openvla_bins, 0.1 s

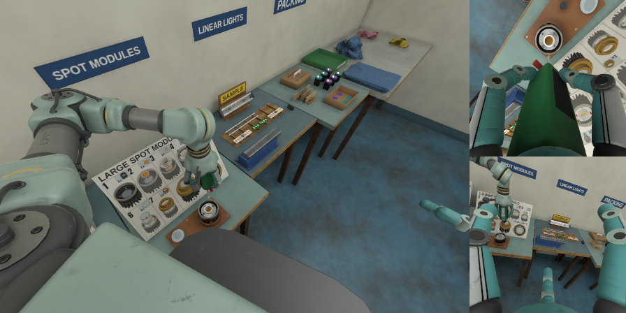R 352 54 309, -63 -54 56, 77 -32 56, 142, tips 0 -82 147, 71 41 147, -71 41 147. L -93 77 622, -1 62 79, -88 37 -30, 41, tips 0 26 146, 24 -12 146, -28 -16 146. Base. Head 25 50. Camera 757, 0 -64 -77

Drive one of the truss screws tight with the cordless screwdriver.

128 128 128 128 128 128 255 128 128 128 128 128 128 128 128 128 128 128 128 128 128 128 47 128 128 128 128 128 128 128 128 128 128 128 128 128 128
